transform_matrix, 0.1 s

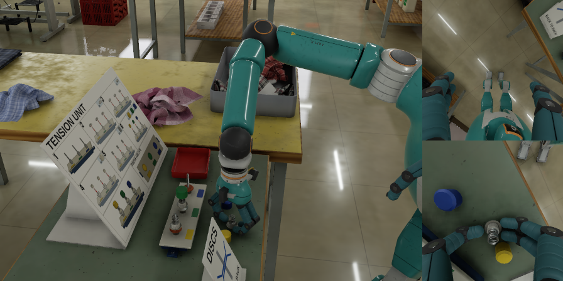R 484 -346 1, 0 0 -100, -18 98 0, 25, tips 0 -22 129, 12 20 131, -12 20 131. L 435 63 284, 0 0 -100, 0 -100 0, 126, tips 0 75 145, 12 -74 147, -12 -74 147. Camera 1033 243 734, -54 -66 -52, -77 63 0
right matrix: -0.983 -0.183 0.004 0.484 -0.183 0.983 -0.004 -0.346 -0.003 -0.004 -1.000 0.001; gripper: 0.025; thumb: 0.000 -0.022 0.129; index: 0.012 0.020 0.131; middle: -0.012 0.020 0.131
left matrix: 1.000 0.001 0.000 0.435 0.001 -1.000 0.000 0.063 0.000 0.000 -1.000 0.284; gripper: 0.126; thumb: 0.000 0.075 0.145; index: 0.012 -0.074 0.147; middle: -0.012 -0.074 0.147

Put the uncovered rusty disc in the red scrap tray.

right matrix: -0.985 -0.174 0.004 0.484 -0.174 0.985 -0.004 -0.346 -0.003 -0.004 -1.000 0.002; gripper: 0.035; thumb: 0.000 -0.027 0.129; index: 0.012 0.026 0.131; middle: -0.012 0.026 0.131
